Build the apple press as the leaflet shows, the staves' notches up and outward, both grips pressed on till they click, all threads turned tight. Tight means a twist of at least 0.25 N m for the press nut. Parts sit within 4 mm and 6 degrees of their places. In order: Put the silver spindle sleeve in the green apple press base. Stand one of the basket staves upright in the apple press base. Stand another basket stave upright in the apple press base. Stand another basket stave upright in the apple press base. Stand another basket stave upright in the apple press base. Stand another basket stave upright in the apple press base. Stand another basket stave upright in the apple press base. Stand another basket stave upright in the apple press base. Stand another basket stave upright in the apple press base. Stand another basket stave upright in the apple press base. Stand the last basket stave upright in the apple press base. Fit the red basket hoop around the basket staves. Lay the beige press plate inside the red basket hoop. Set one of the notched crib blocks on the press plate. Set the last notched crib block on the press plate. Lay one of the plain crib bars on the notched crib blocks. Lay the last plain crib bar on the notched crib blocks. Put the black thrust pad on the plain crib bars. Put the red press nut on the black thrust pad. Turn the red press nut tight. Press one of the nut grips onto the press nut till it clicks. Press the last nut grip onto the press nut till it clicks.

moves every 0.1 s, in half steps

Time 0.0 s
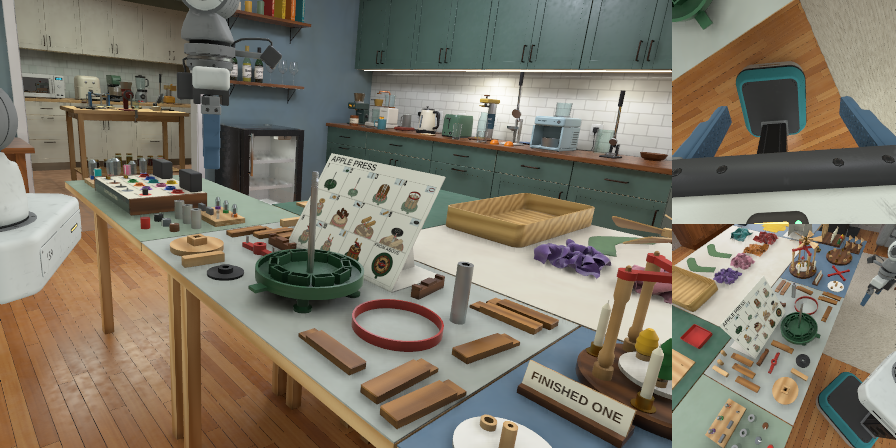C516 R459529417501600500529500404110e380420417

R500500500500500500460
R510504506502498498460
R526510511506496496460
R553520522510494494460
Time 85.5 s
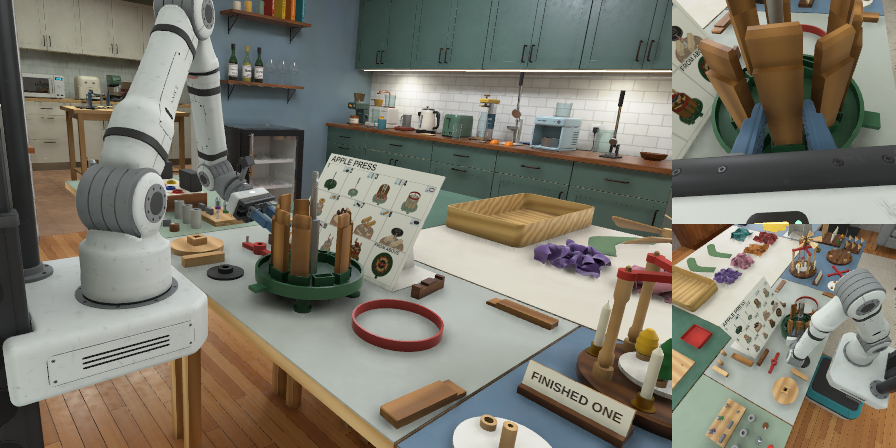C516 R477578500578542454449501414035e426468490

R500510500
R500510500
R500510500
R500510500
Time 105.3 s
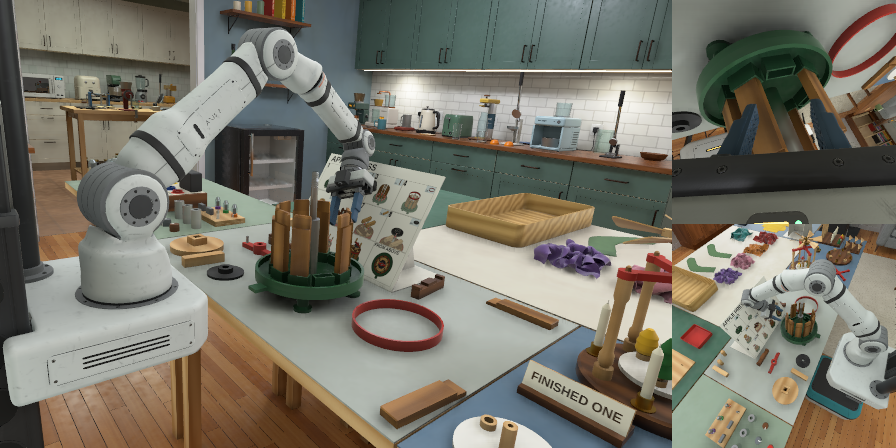C516 R513575513487576436574464443052e467484489

R560500449502564442500
R558504440498566446500
R553506430494566448500
R547508416488566452500
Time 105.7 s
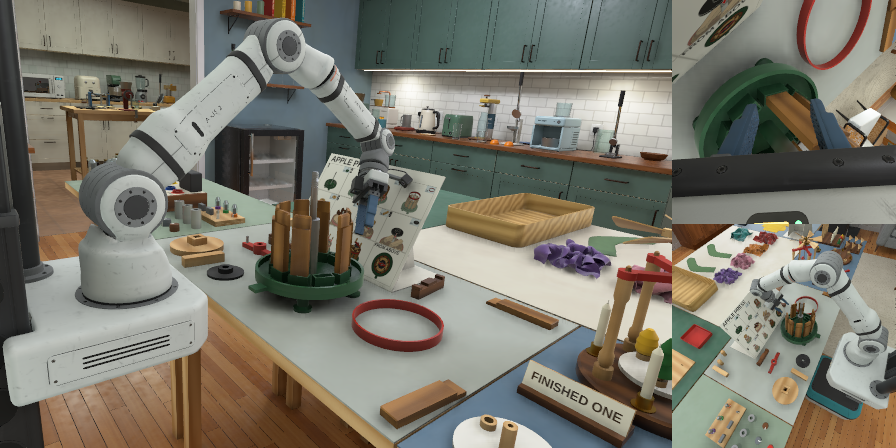C516 R525576500489580440520443420052e472481481

R540510406482564459500
R534514399479562465500
R528514393475560469500
R523512389471560471500
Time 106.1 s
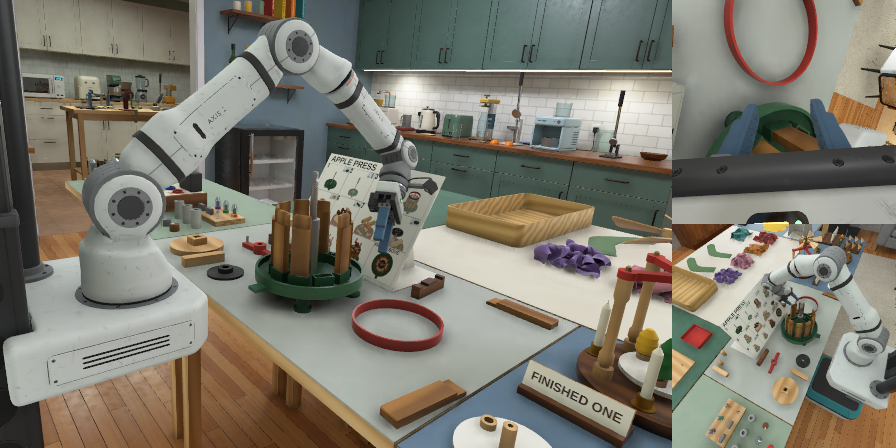C516 R533579478481574436467433433052e479483473

R519514387467558473500
R517514387467556475500
R515512387467556475500
R517512391467556471500
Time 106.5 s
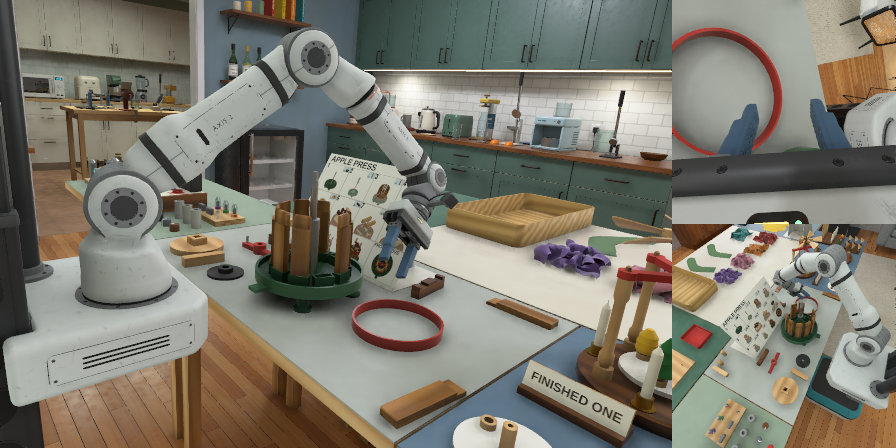C516 R537582454465563431433432472052e489488464

R520514393467558469500
R522514395467558467500
R526514395469558465500
R526516397470556463500
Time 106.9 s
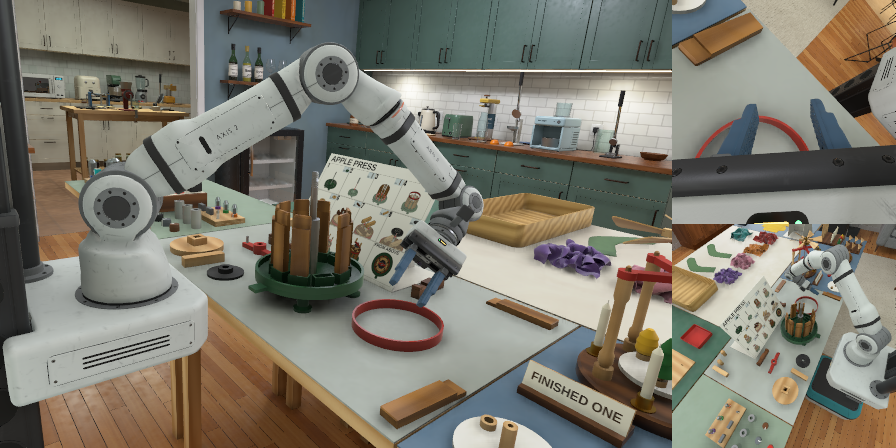C516 R541585431449557435416449521052e499495452

R526516397472556463500
R524518399472556463500
R522522401472554463500
R516524411475548467500
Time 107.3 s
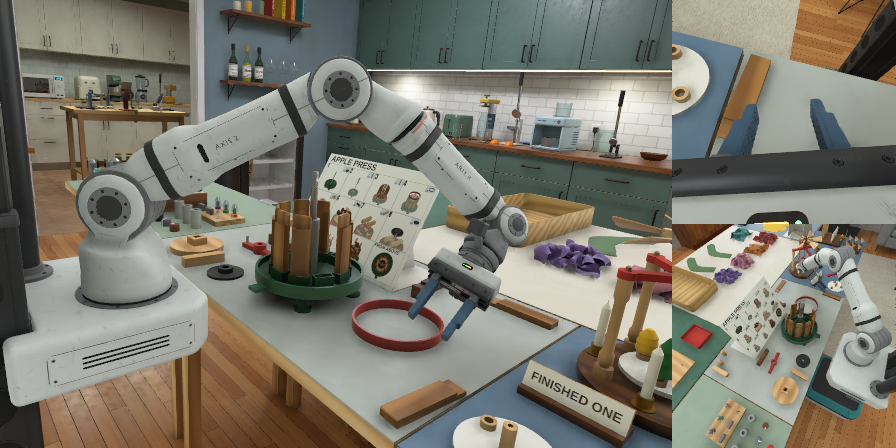C516 R547589409440560447424480562052e505501436

R511524423479540473500
R508524442485528479500
R502524462491518486500
R497518480496508494500
